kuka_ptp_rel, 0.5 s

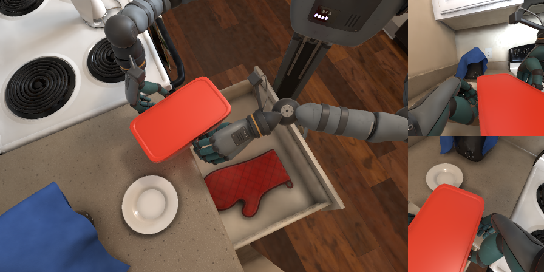R joints 32 65 -9 95 73 -100 57, 417 -354 256, -21 53 -82, 69 -52 -51, 38, tips 15 20 124, 22 73 126, 4 73 125, -12 74 122, -28 76 109. L joints 71 9 -93 92 3 -36 113, 474 -217 251, 14 -71 -70, -87 26 -43, 5, tips 15 -41 121, 19 -62 125, 4 -60 124, -12 -64 122, -28 -66 109. Torso joints 748. Camera 642 -108 845, -29 -17 -94, -37 93 -5

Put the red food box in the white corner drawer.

R: PTP_REL {A1 -6.92, A2 3.46, A3 -0.64, A4 24.77, A5 3.16, A6 1.77, A7 27.04}
R: GRIP(38.3)
R: SET_index({index_x -1.3, index_y 0.8, index_z -0.1})
L: PTP_REL {A1 20.38, A2 13.69, A3 -13.04, A4 14.07, A5 32.84, A6 7.40, A7 -9.04}
L: GRIP(10.7)
L: SET_thumb({thumb_x -1.0, thumb_y 8.7, thumb_z 3.1})
L: SET_index({index_x 0.4, index_y -2.4, index_z 0.8})
L: SET_middle({middle_x 0.0, middle_y -1.4, middle_z 0.9})
